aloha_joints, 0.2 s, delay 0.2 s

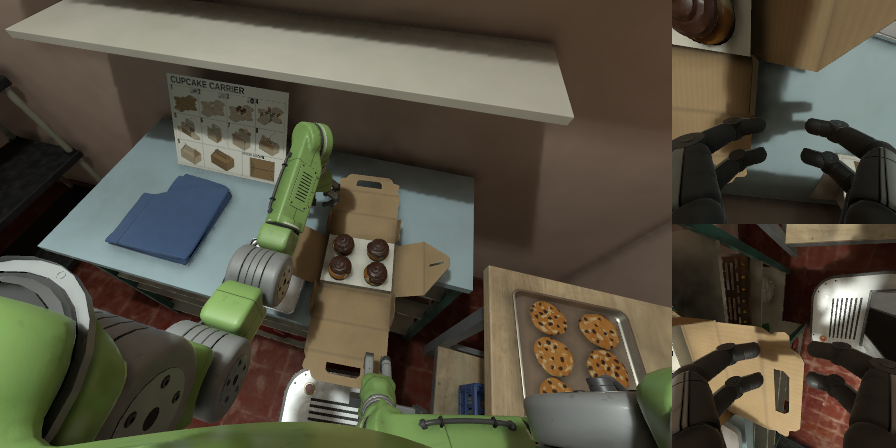R joints -97 -63 42 115 117 121 54, 159 -68 19, 37 -1 -93, -93 1 -38, 45, tips 19 -31 131, 18 31 130, -18 31 130, -18 -31 131. L joints -8 12 45 49 133 125 58, 606 140 88, 12 4 -99, -9 100 3, 38, tips 18 28 131, 18 -26 131, -18 -26 131, -18 26 131. Torso joints 763. Base. Head 8 57. Camera 101 9 756, 54 8 -84, 14 -99 0
[-0.135, 0.215, 0.789, 0.859, 2.320, 2.179, 1.016, 0.30, 0.018, 0.028, 0.131, 0.018, -0.026, 0.131, -0.018, -0.026, 0.131, -0.018, 0.026, 0.131, -1.694, -1.096, 0.738, 2.013, 2.037, 2.103, 0.945, 0.36, 0.019, -0.031, 0.131, 0.018, 0.031, 0.130, -0.018, 0.031, 0.130, -0.018, -0.031, 0.131, 0.763, 0.000, 0.000, 0.000, 0.141, 0.995]

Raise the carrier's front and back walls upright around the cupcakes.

[-0.002, 0.403, 0.570, 0.795, 2.483, 1.910, 1.155, 0.32, 0.018, 0.029, 0.131, 0.018, -0.028, 0.131, -0.018, -0.028, 0.131, -0.018, 0.028, 0.131, -1.696, -1.096, 0.738, 2.013, 2.037, 2.105, 0.946, 0.36, 0.019, -0.031, 0.131, 0.018, 0.031, 0.130, -0.018, 0.031, 0.130, -0.018, -0.031, 0.131, 0.763, 0.000, 0.000, 0.000, 0.141, 0.995]
